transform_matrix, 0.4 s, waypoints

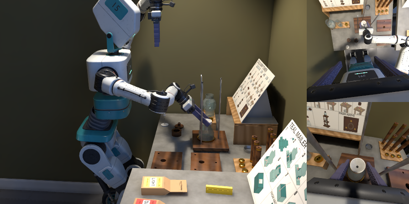R 568 -100 857, 71 -4 -71, -5 -100 0, 67. L 303 4 1278, 0 0 -100, 0 -100 0, 128. Base. Camera 373 -1701 1555, -6 94 -34, 100 5 -3
right matrix: 0.705 -0.053 0.707 0.568 -0.037 -0.999 -0.038 -0.100 0.708 0.000 -0.706 0.857; gripper: 0.067
left matrix: 1.000 0.001 0.001 0.303 0.001 -1.000 -0.001 0.004 0.001 0.001 -1.000 1.278; gripper: 0.128
base: 0.000 0.000 0.000

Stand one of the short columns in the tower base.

right matrix: 0.705 -0.053 0.707 0.561 -0.039 -0.999 -0.036 -0.099 0.708 -0.002 -0.706 0.866; gripper: 0.068
base: 0.001 0.000 -0.001
